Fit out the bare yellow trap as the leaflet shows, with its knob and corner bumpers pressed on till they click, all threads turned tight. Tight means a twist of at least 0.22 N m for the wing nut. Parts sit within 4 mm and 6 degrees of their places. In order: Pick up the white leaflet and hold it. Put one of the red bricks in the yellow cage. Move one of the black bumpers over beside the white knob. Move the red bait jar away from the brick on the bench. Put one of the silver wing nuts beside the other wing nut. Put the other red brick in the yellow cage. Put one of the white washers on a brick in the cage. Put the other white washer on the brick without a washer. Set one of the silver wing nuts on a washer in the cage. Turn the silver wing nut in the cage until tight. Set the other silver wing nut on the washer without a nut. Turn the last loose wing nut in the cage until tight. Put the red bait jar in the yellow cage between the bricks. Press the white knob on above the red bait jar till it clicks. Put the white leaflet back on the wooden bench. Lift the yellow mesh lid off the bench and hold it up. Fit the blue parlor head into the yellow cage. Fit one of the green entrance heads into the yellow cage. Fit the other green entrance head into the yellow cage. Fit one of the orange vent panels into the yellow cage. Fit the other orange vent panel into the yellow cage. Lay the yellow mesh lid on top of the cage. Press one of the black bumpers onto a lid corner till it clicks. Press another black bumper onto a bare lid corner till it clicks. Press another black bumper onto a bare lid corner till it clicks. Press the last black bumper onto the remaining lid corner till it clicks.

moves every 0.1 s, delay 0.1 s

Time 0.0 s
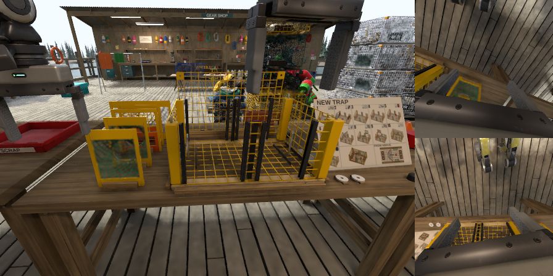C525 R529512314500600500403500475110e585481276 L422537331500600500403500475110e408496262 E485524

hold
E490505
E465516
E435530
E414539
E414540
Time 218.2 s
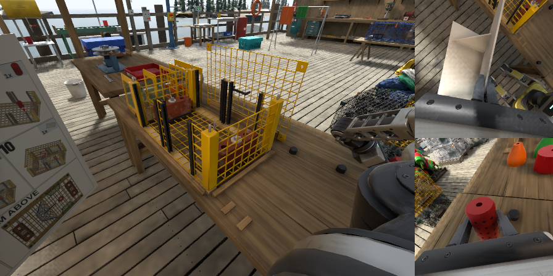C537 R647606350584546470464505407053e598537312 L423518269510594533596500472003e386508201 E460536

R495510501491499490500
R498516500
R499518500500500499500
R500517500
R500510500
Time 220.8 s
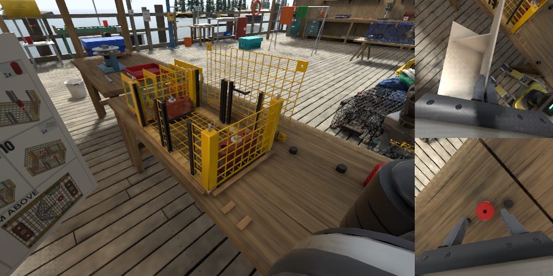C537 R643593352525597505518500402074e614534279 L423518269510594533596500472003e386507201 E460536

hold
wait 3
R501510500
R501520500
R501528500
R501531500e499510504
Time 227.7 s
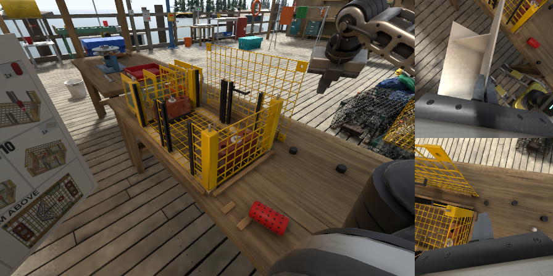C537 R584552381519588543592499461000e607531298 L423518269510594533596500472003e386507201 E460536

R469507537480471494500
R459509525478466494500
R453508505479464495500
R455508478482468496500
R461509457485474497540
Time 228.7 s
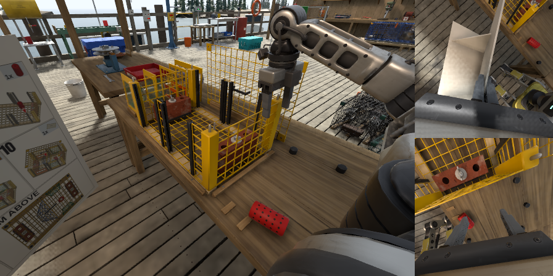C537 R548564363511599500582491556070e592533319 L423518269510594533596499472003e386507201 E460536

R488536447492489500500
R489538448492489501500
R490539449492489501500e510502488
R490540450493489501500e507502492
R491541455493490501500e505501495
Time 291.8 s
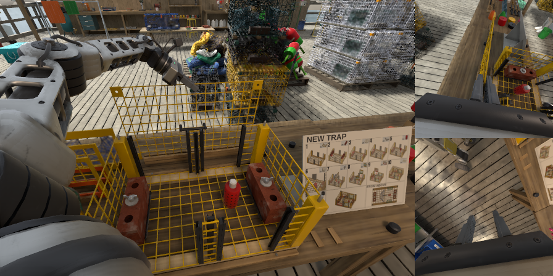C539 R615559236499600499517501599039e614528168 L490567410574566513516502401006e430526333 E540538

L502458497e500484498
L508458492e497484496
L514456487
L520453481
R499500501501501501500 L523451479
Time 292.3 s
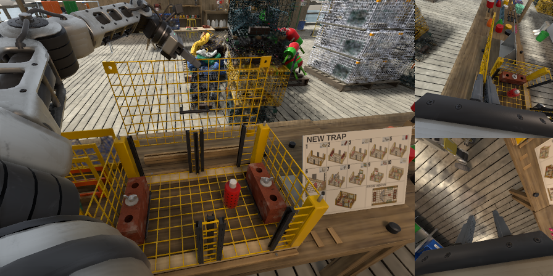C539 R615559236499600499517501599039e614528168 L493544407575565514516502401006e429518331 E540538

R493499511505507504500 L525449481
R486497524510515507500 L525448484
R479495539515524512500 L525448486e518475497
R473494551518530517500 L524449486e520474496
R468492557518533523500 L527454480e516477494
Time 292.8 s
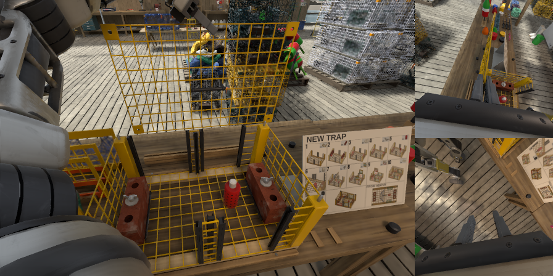C539 R607557249488598518543489590039e615528172 L507515397575565514516502401006e436503329 E540538

R466490558516533529500 L531461473501500499500e510481493
R466489557512531535500 L533475464501499499500e498486491
R467489556508528538506 L534487457e490489490
R468488554504523541500 L533496454500499500500
R468488552500519544506 L532499454499499500500
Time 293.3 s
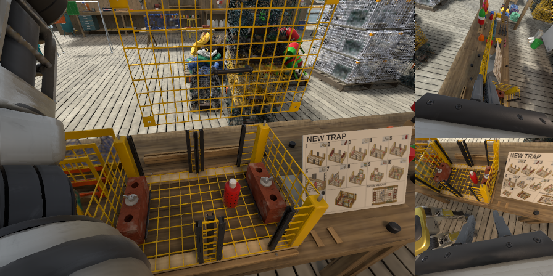C539 R591553277459577550584509554046e617530180 L523501382575564516518503402006e436496326 E540538

R469489550495515545500 L533501453499499501500
R470488548491511545500 L533500453500499501500e506491496
R471488546487507545500 L533500453500499500500e509489495
R472488544485503545500 L533499454500499500500
R475489539484500541500 L531499456500499501500
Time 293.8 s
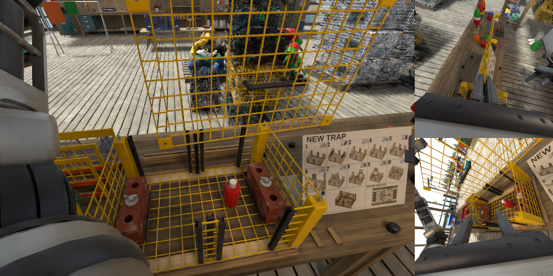C539 R575546303426535558558577526052e618539201 L541502357575564519522503403006e437491322 E540538

R479490534485498536500 L529499459500499501500e518486494
R484492526488498528500 L523499467e515491497
R488495518492499519500 L515499477500500500500
R494497509496500510500 L507499489
R498499502499500503500 L501498496
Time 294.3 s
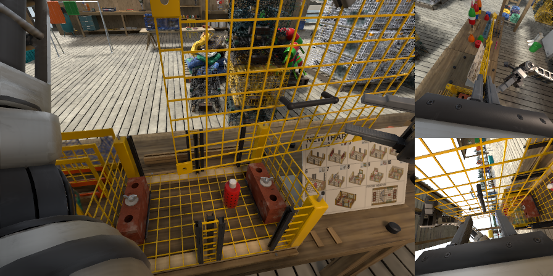C539 R564542320414500551502600504052e612550220 L555502338574564520525503403006e445484319 E540538

hold
hold
R490501505
R479502510
R474501514
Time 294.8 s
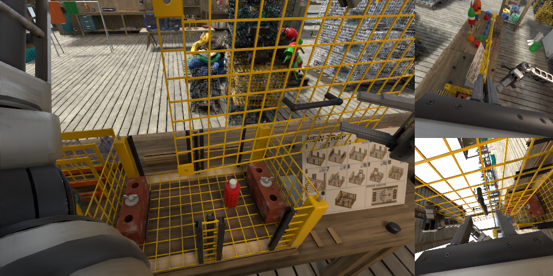C539 R561542322414498551499600503052e610551223 L556502337574564520524503403006e445484319 E540538

R475500514
R478500513
R481500510
R489499506
hold
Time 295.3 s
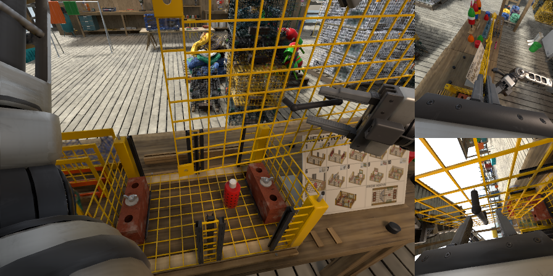C539 R550542329414498551499600503052e607551229 L556502337574564520524503403006e446484319 E540538

hold
R501500499501500500460
R500500500501500500460
R500500500500500500460
hold
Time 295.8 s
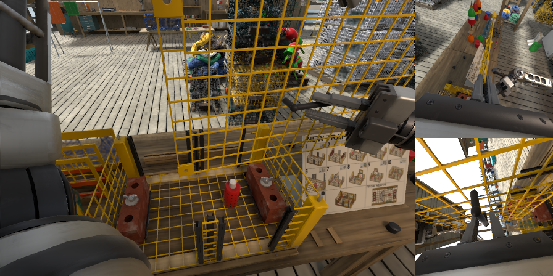C539 R549542329414498551499600504011e606551230 L556502337574564520524503403006e446484319 E540538

hold
hold
L500499499500500500534
hold
hold
hold
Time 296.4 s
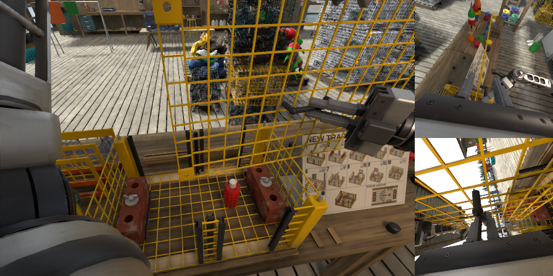C539 R549543329414499551500600502011e607551230 L556502337574564520524503403040e446484319 E540538

hold
L500501499500500500500
L496497498
L488491497
L479483494
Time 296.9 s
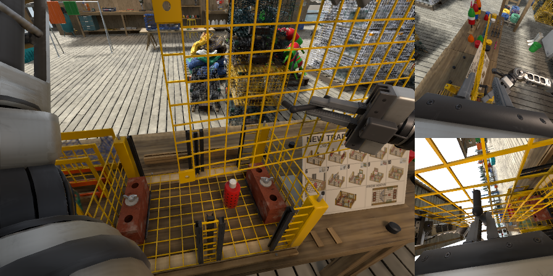C539 R549543329414499551500600502011e606551230 L555501336574564520524503403040e445484318 E540538

L472476492
R502496495499502501500 L469472491e482506499
R508492486496504503500 L469473491e485510503
R514487475492507504500 L474478493e489508502
R519483467489509505500 L481483494e493505501
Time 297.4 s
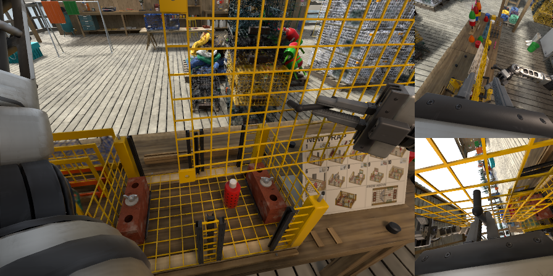C539 R552541325417499555497600497011e609550226 L540488332574564520524503403040e436486318 E540538

R521481463488509505500 L489489496e497503501
R522480462487509506500 Le499501501
R521482462487510506500 L499499500
R522484462487510505500
R522488463487510505500
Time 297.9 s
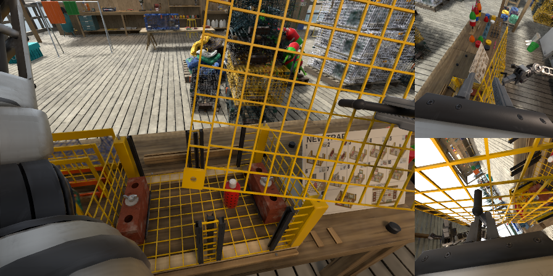C539 R564531303430508571482594472011e618534194 L536484331574564520524503403040e434488318 E540538

R522492464487510506500
R523498464487510506500
R523502464487510505500
R524505465487510505500
R524506465487510506500
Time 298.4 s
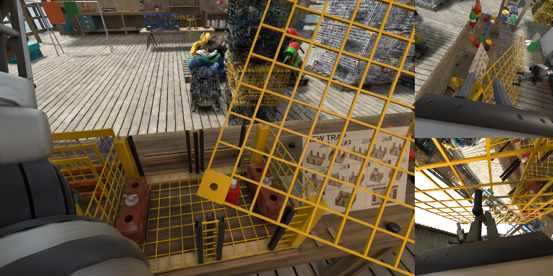C539 R575530286443520580466583456011e615528173 L536484331574564520524503403040e434488318 E540538

R524508465486510506500
R524510464486510506500
R525514465487510505500
R525518465487510505500
R526521465486510506500
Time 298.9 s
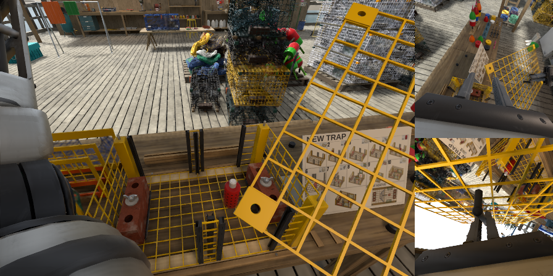C539 R588536267457535583447565445011e606531152 L536484331574564520524503403040e434488318 E540538

R526524465486510506500
R526527465486511506500e479514478
R526528465486511506500
R527530465487510506500
R527533465486510506500
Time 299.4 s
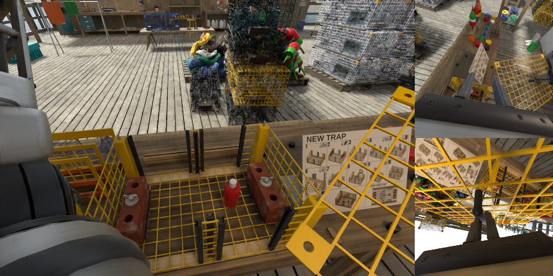C539 R603552246469554578428540443011e593539138 L536484331574564520524503403040e434487318 E540538

R526535465486511505500
R525536467487510505500e486504489
R521532471489508505500e491505494
R516524478492506504500e495501497
R510514486495504502500
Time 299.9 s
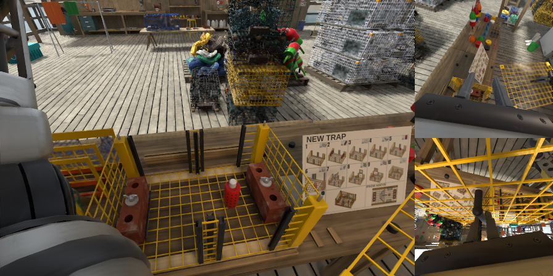C539 R614568231475567569417521449011e587540134 L536484331574564520524503403040e434488318 E540538

R504505494
hold
R500498500500500500500
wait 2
B500500498
B499500492
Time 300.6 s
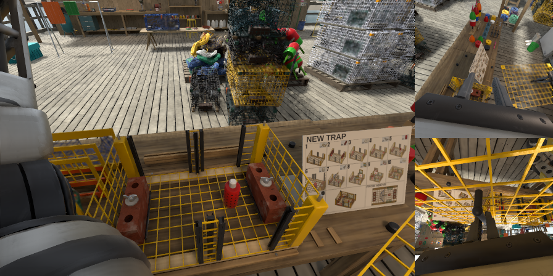C539 R616571228476569568415519451011e586540133 L536484331574564520524503403040e434488318 E540538

B497500483
B496500474
L500500499 B495500465
R500499499 B493500457
B492500450
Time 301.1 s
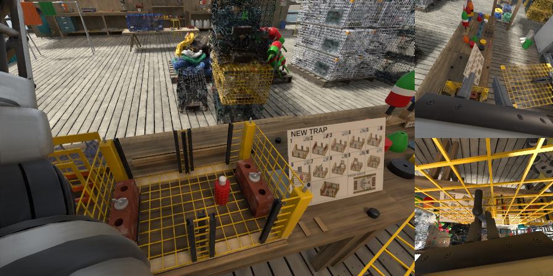C539 R616571228476569568415519451011e588540135 L536484331574564520524503403040e433488317 E540538

L500499498 B491501444
R500498499 B491501437
B490501431
R500498499 B489501427
B488501424
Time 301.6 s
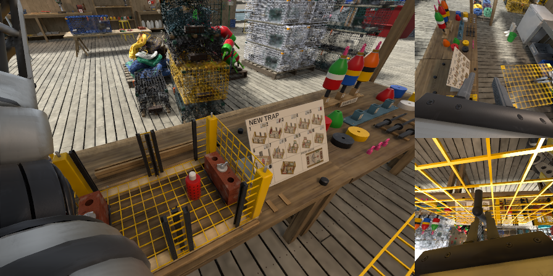C539 R616571228476569568415519451011e589540136 L536484331574564520524503403040e432487317 E540538

R499498499 L499500500 B488501421
B488501418
B488501417
B488500418
B488500420
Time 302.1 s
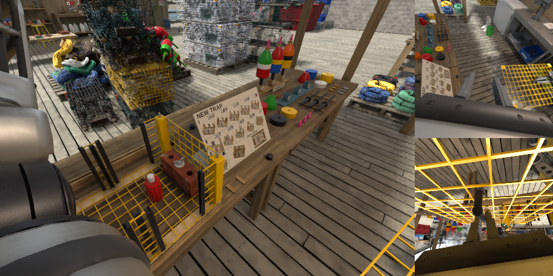C539 R616571228476569568415519451011e586540133 L536484331574564520524503403040e434487318 E540538

B488501422
B488501425
B489501429
B490501433
B491501439
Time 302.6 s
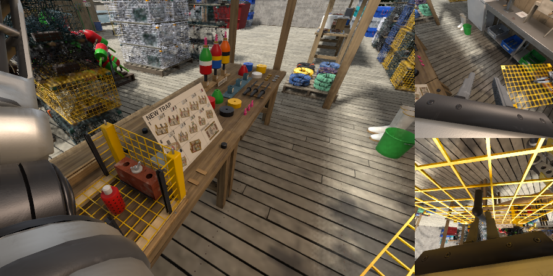C539 R616571228476569568415519451011e586540133 L536484331574564520524503403040e434487318 E540538

B492500446
B493500453
R500499501 L499500500 B494500461
B495500469
L498500501 B497500478
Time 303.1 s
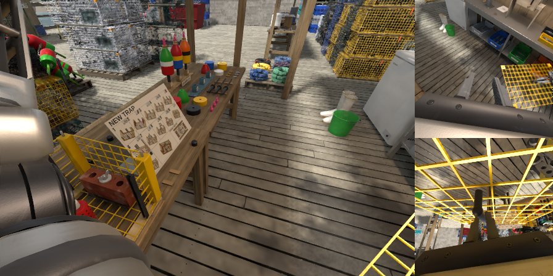C539 R616571228476569568415519451011e587540134 L536484331574564520524503403040e433487318 E540538

B498500486
R500498501 L499500501 B498500496
B493500507
R499498500 B484500520
B473499532
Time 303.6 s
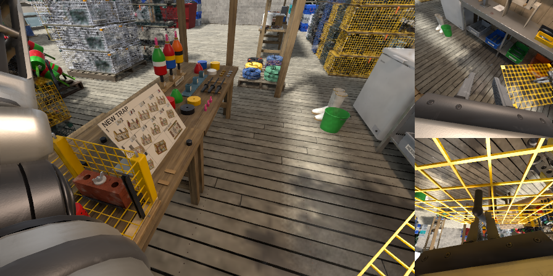C539 R616571228476569568415519450011e586540133 L536485331574564520524503403040e433487318 E540538

R498498499 L496498498 B462499544
B453498554
R499498500 L497499499 B446497563
B441496569
R499498499 B437496574
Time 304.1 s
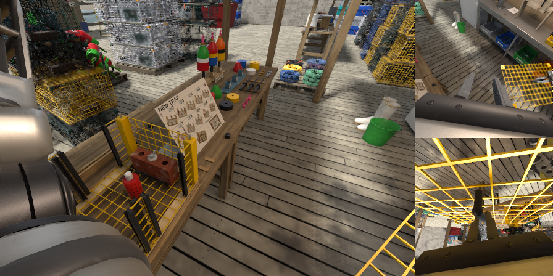C539 R616571229476569568415519450011e586540133 L535484332574564520524503403040e438488322 E540538

L499500499500499500500 B435495576
B436495576
B438496573
B442496568
B448497561
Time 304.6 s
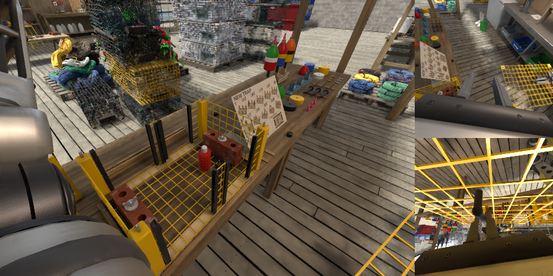C539 R616571229476569568415519450011e587540133 L535484331574564521525502403040e434488318 E540538

B456498552
L502500500 B465499541
R501499500 B475499530
L502501501 B486499517
R502499499 L503501501500501500500
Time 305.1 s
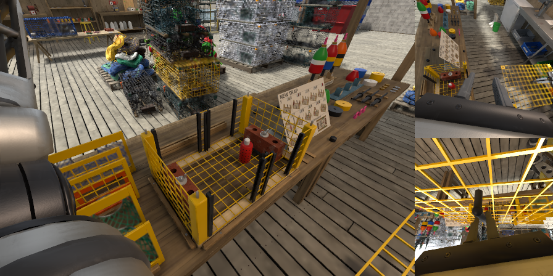C539 R616571229476569568415519451011e587540133 L535484331574564521525503403040e435488319 E540538

hold
hold
hold
hold
hold
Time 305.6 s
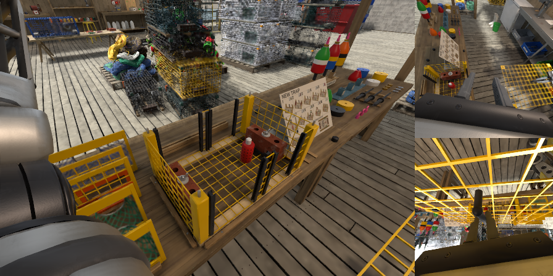C539 R616571229476569568415519451011e587540133 L536484331574564520524503403040e434488318 E540538

hold
L493508509500499501500
L486517520500498503500
L478528532500496504500
L473534540500495505500
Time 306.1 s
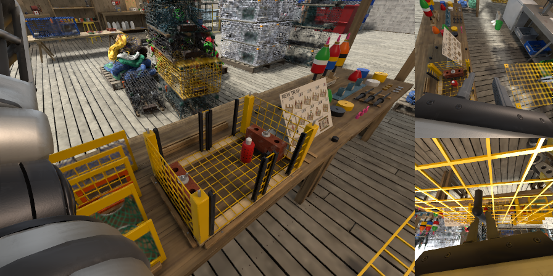C539 R616571229476569568415519451011e586540133 L531491339571567523527504404040e430492320 E540538

L468538543499495506500
L465539542499495506500e480524504
L462540541499495506500e479525501
L460540538499495506500e479527500
L458540536498495505500e479529499
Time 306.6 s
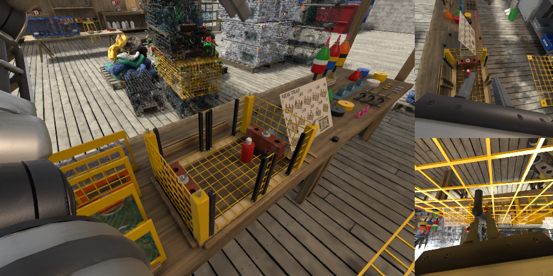C539 R616571228476569568415519451011e587540133 L514510360562573527535505406040e421503322 E540538

L456540534498495505500
L454540531498495504500
L453539528498495504500
L451539525497495504500
L450539523497496504497
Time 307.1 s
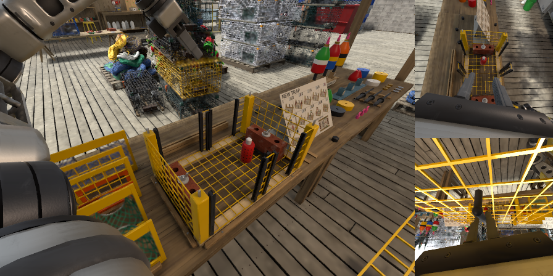C539 R616571229476569568415519451011e586540133 L486534378553580529543504410040e409523320 E540538

L449539521498496503500
L448539518498496502500
L447539515497496502500
L447539512497496502500
L447539510497496502500e491526486
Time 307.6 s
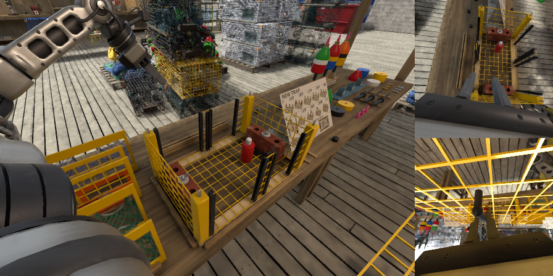C539 R616571229476569568415519451011e587540133 L461553386548583529549502413037e402535314 E540538

L446540507497496502500
L446539505497496501500
L445540502497496501500
L446539500497497501500
L447538498497497501500e497514490
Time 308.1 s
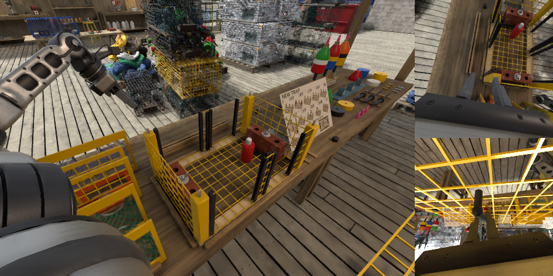C539 R616571229476569568415519451011e587540133 L429577389544586527555497417037e397548305 E540538

L449536495498496500500
L454533494498497500500
L465526495498498500500
L477517497499498500500
L488509498
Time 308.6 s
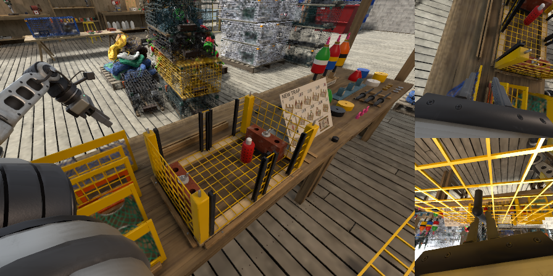C539 R616571229476569568415519451011e587540133 L409592387544586525559494419037e396552302 E540538

hold
hold
L500500500
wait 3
L490504493
L479508485e497510490
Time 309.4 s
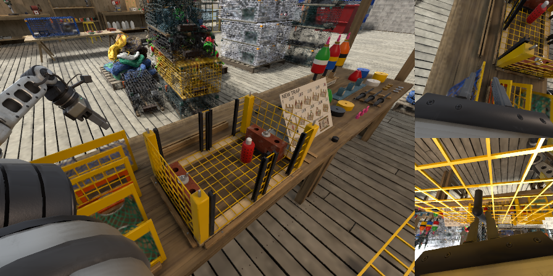C539 R616571229476569568415519451011e586540133 L406593386543586526559494420037e396553300 E540538

L471512479e496512486
L469513477e496511485
L468514477
L471515478
L481518485500501500500
